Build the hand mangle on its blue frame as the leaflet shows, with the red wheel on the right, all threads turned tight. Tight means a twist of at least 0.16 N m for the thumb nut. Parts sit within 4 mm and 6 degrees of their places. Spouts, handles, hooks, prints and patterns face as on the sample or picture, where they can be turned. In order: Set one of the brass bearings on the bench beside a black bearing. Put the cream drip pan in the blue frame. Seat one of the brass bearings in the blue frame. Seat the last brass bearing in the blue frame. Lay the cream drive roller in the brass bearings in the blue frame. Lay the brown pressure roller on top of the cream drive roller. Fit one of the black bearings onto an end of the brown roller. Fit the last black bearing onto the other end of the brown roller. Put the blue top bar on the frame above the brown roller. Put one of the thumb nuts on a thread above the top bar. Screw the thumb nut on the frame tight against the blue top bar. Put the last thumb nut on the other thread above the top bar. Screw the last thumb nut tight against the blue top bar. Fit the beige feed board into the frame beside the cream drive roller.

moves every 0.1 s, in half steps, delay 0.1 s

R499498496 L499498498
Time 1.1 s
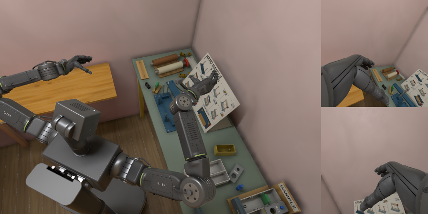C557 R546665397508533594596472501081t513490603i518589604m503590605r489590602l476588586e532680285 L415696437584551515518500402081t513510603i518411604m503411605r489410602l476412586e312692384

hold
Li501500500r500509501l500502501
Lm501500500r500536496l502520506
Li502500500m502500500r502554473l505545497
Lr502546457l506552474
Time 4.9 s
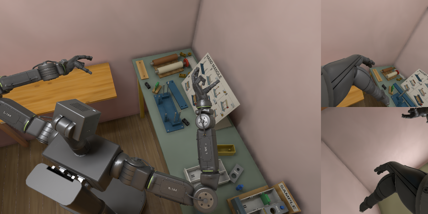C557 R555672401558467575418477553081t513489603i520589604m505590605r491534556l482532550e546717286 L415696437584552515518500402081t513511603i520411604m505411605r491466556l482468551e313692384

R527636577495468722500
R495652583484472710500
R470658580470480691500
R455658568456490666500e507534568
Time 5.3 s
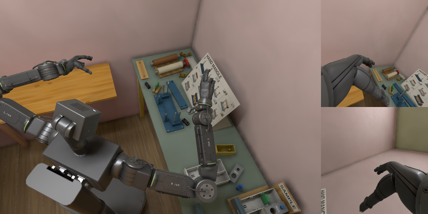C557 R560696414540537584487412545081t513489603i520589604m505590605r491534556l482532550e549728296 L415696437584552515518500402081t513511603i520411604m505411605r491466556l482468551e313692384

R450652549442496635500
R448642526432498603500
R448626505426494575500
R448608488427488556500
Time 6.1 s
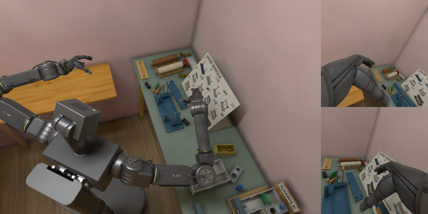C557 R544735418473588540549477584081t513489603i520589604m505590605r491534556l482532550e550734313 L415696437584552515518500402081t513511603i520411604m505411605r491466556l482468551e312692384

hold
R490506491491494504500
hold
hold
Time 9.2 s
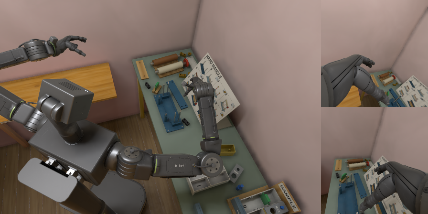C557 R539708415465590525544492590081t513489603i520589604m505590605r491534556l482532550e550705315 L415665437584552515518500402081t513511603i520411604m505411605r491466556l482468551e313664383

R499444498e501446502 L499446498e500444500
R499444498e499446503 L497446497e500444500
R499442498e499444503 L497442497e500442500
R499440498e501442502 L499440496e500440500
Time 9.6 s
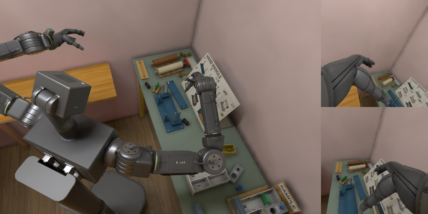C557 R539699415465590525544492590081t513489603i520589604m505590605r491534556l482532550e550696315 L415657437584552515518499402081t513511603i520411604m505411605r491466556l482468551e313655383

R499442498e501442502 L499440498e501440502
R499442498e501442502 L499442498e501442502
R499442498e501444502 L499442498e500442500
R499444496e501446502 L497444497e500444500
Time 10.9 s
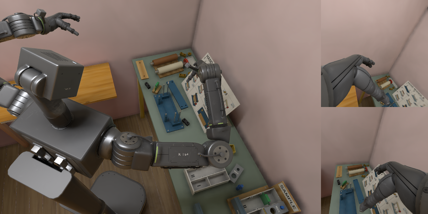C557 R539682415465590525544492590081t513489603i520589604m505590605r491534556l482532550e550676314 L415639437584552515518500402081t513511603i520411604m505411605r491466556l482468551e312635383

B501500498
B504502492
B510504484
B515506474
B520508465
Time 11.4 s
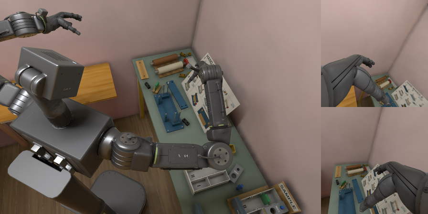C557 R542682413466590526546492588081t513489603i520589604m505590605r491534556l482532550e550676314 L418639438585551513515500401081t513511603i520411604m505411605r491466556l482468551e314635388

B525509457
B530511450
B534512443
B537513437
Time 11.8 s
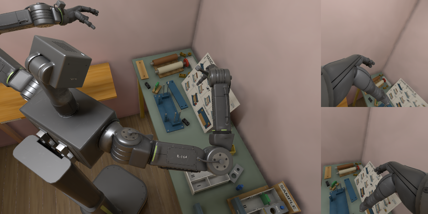C557 R554682409469590530557492582081t513489603i520589604m505590605r491534556l482532550e549676308 L434639450586551502502500400081t513511603i520411604m505411605r491466556l482468551e325635412

B541514431
B543514427
B545515423
B546515421
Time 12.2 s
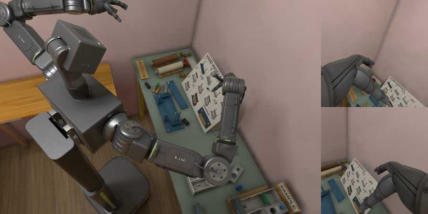C557 R572682398476590536573492568081t513489603i520589604m505590605r491534556l482532550e547676300 L464639462584551484482500402081t513511603i520411604m505411605r491466556l482468551e349635448

B547516420
B548515421
B547515421
B545515423
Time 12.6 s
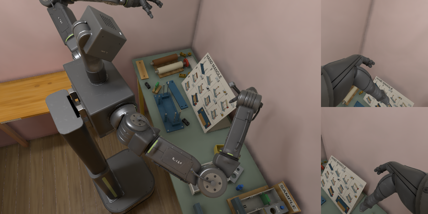C557 R590682380486590540587492548081t513489603i520589604m505590605r491534556l482532550e542676291 L501639469578551464458499409081t513511603i520411604m505411605r491466556l482468551e386635483

B543515426
B541514431
B538513436
B534512442
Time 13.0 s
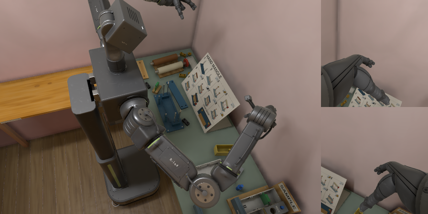C557 R603682359495590543596492527081t513489603i520589604m505590605r491534556l482532550e535676283 L536639466567552447439499421081t513511603i520411604m505411605r491466556l482468551e427635506

B530511448
B526509456
B521508464
B516506472
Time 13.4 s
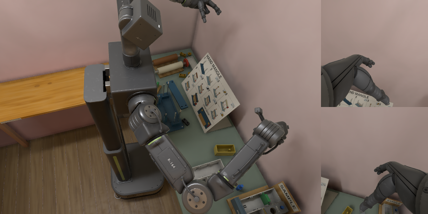C557 R609682343502590543599492511081t513489603i520589604m505590605r491534556l482532550e530676279 L560639460558552437427499432081t513511603i520411604m505411605r491466556l482468551e459636517

B511504481
B505502491
hold
hold
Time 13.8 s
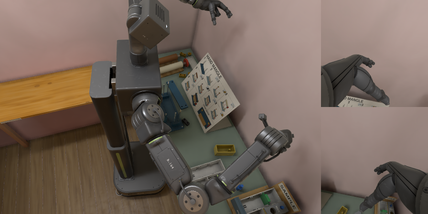C557 R611682337505590543600492505081t513489603i520589604m505590605r491534556l482532550e527676278 L569639456554552434423499437081t513511603i520411604m505411605r491466556l482468551e472636519

hold
hold
hold
L500508506t500497501i500506501m500503500
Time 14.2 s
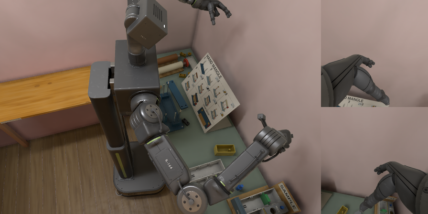C557 R610682336505590543600492505081t513489603i520589604m505590605r491534556l482532550e527676278 L568639456554551434423500437081t513511603i520411604m505411605r491466556l482468551e472635519

L495516515t500491501i500512501m500509500
L489532528t500489501i500514501m500512500
L488548541503498501500t500489500i500512500m500512500
L489560549t500489500i500510500m500512500
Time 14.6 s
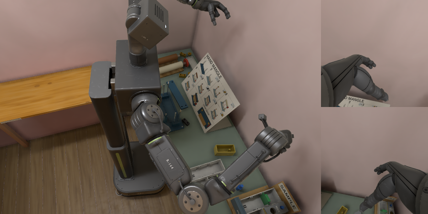C557 R610682336505590543600492505081t513489603i520589604m505590605r491534556l482532550e527676278 L568641458554552434423500437070t513503605i520422606m505418605r491466556l482468551e472640521

L492570552503500501500t500489500i500504500m500510500e586736519
L494580556t500493500i500504500m500505500e576740490
L490594570501500504500t500498500i500501500m500501500e524712467
L485606583502496506500t500489499i500507499m500505499r500500498l501499498e468676456
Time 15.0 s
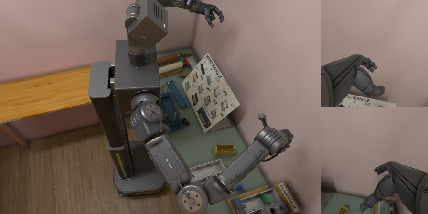C557 R610682337505590543600492505081t513489603i520589604m505590605r491534556l482532550e528676278 L567651466554552434422500437048t513491605i520430606m505431605r491466556l482468551e483673525

L477614592504494505500t500499500i500501500m500501500r500500499l501500500e426640451
L477616597t500490499i500505499m500506499r500500498l500500499e399602453
L477616597506496504500t500504500i500498500m500499500r500500501l500500501e387568455
L481616597506496504500t500503500i500498500e395552454
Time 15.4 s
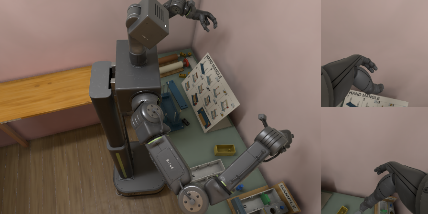C557 R610682336505590543600492505081t513489603i520589604m505590605r491534556l482532550e527676278 L566668479553554435423499437040t513486604i520434605m505433605r491466555l482467550e476699518

L483616596507496506500r500500501e413546452
L484616594507494506500e430546452
L484614592508494505500
L481614591509494507500
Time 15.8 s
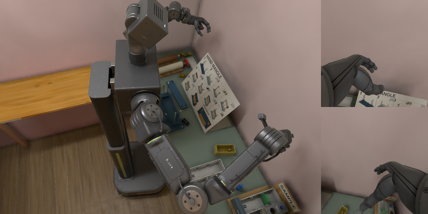C557 R610682337505590543600492505081t513489603i520589604m505590605r491534556l482532550e527676278 L563687494553557437424499435044t513488604i520433605m505432605r491466556l482467550e461707510

L481614591512494508500
L483614590512494510500
L485614589513494512500
L485614589514492514500
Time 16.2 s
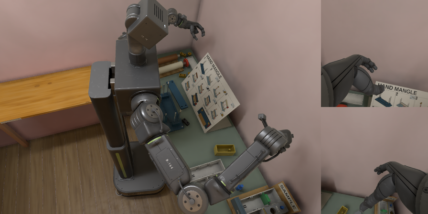C557 R610682337505590543600492505081t513489603i520589604m505590605r491534556l482532550e528676278 L562703507552561441425500434044t513489604i520432605m505432605r491466556l482467550e455712504

L484614587515492516500
L484612587517490517500
L484612587519490521500
L484610587521490522500
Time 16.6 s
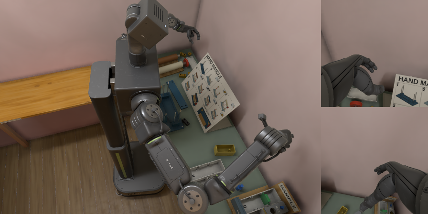C557 R610682337505590543600492505081t513489603i520589604m505590605r491534556l482532550e528676278 L559724523549570448428499431044t513489604i520432605m505432605r491466556l482467550e453714502

L484610587522490524500e517490517
L486610587523488526500
L486610587523488527500
L486610587524486529500
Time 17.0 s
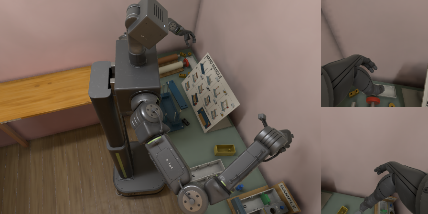C557 R610682337505590543600492505081t513489603i520589604m505590605r491534556l482532550e528676278 L557742538542581459432498427044t513489604i520432605m505432605r491466556l482467550e456713504

L488610586526486529500
L488610586526486529500
L489608583525488527500
L489606579523490526500
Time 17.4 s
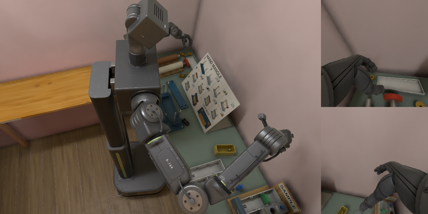C557 R610682337505590543600492505081t513489603i520589604m505590605r491534556l482532550e528676278 L555761552532591472438498422044t513489604i520432605m505432605r491466556l482467550e463713507

L491602567519490523500
L493592554518492519500
L496578540514494514500
L497562527510496509500
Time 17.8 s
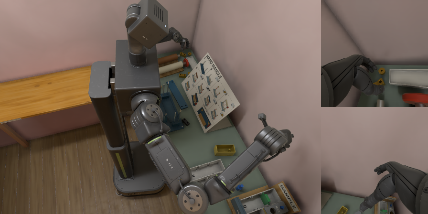C557 R610682337505590543600492505081t513489603i520589604m505590605r491534556l482532550e528676278 L553778564521596484442499419044t513489604i520432605m505432605r491466556l482467550e474715507

L499544515
L498528507
hold
hold
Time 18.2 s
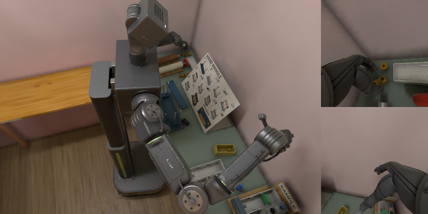C557 R610682337505590543600492505081t513489603i520589604m505590605r491534556l482532550e527676278 L553786568517598488443499418044t513489604i520432605m505432605r491466556l482467550e482717506

hold
hold
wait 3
L497498497
hold
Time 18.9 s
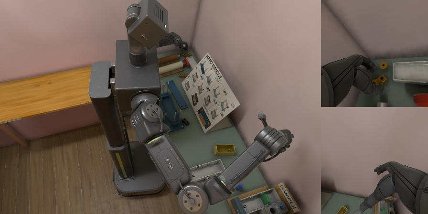C557 R610682337505590543600492505081t513489603i520589604m505590605r491534556l482532550e527676278 L553787568517598488443500418044t513489604i520432605m505432605r491466556l482467550e482717506

hold
hold
hold
L496510501500498500500t500495500i500504500m500504500
L493522503t500494500i500505500
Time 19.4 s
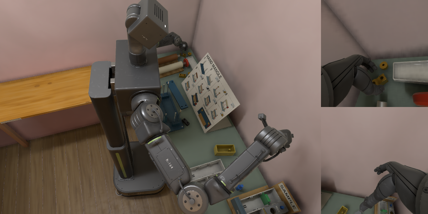C557 R610682337505590543600492505081t513489603i520589604m505590605r491534556l482532550e527676278 L553787568517598488443500418044t513489604i520432605m505432605r491466556l482467550e482717506

L491534504m500504500
L491534504502498499500t500496500i500505500m500504500
L493526503t500496500i500505500m500504500
Lm500504500
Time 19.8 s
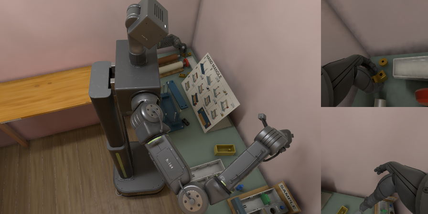C557 R610682337505590543600492505081t513489603i520589604m505590605r491534556l482532550e527676278 L552792569517598488444500417032t513483604i520439605m505437605r491466556l482467550e485718505

Lt500496500i500505500m500504500
Lt500496500i500505500m500504500
Lm500504500
Lt500496500i500505500m500504500
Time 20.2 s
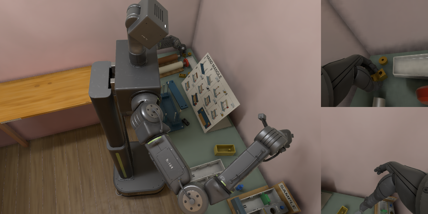C557 R610682337505590543600492505081t513489603i520589604m505590605r491534556l482532550e527676278 L552794569517598489445500417023t513478604i520444605m505442605r491466556l482467550e487718504

Lt500496500i500499500m500504500
Lt500496500m500504500
Lt500501500m500502501
Lt500492498i499506499m500503499r500500499l500500499
Lt501483494i499511497m500507496r500500497l500500498
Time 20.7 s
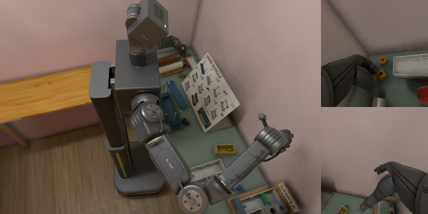C557 R610682337505590543600492505081t513489603i520589604m505590605r491534556l482532550e527676278 L552794569517598489445500417019t513476605i520444605m505446606r491466556l482467550e487718504

Lt502476491i498514496m500510495l501500498
Ll501500498
Lm499510495r500500498l501500498
Lr500500498
